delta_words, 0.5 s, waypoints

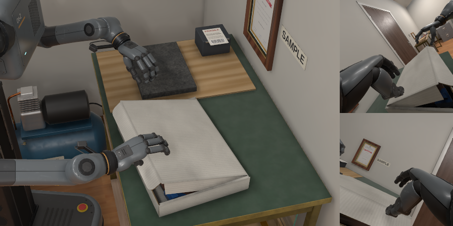R -53 1052 1008, 52 73 45, 73 -65 22, 70, tips 17 4 124, 27 90 124, 6 90 124, -16 90 121. L -85 1050 1342, 35 85 -40, -63 53 57, 34, tips 17 -21 123, 26 -70 124, 6 -72 125, -15 -73 121. Camera 2077, 0 67 75, 100 0 0

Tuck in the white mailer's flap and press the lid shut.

R left 59 down 35 away 98 tipnear 13 ccw 2 tipleft 3 open 1t500500500i500500500r500500500 L right 107 down 32 near 35 tipaway 6 cw 1 tipleft 12 close 9t500495500i500502500m500503499r500503500
